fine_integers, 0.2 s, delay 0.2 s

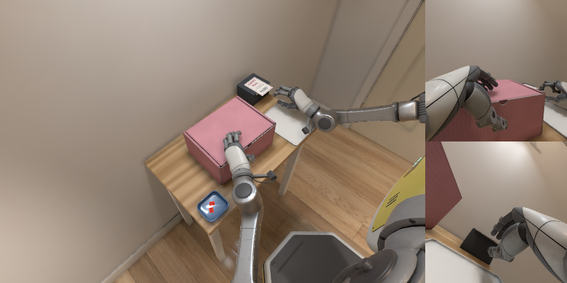R 627 -337 74, 87 0 -50, 50 0 87, 26, tips 15 29 134, 26 72 135, 7 72 135, -11 43 71. L 529 -8 139, 32 -72 -61, -86 4 -50, 81, tips 11 -3 134, 25 -99 135, 7 -99 135, -11 -101 131. Base. Camera 201 370 860, 48 -35 -81, -68 -73 -9
62731,-33703,7360,15778,15818,9138,2645,1504,2932,13445,2553,7206,13533,687,7189,13513,-1069,4324,7140,52927,-837,13924,16110,-21084,12657,8069,1076,-254,13352,2486,-9938,13541,676,-9948,13485,-1146,-10089,13130,0,0,0

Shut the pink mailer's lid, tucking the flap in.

66124,-33723,7370,15811,15837,9131,2690,1488,2852,13445,2552,7249,13538,677,7147,13537,-1067,4324,7150,53677,580,18644,15602,-22029,11836,6786,1210,-1061,13352,2483,-9250,13541,674,-9270,13487,-1172,-9379,13135,-4,0,-1
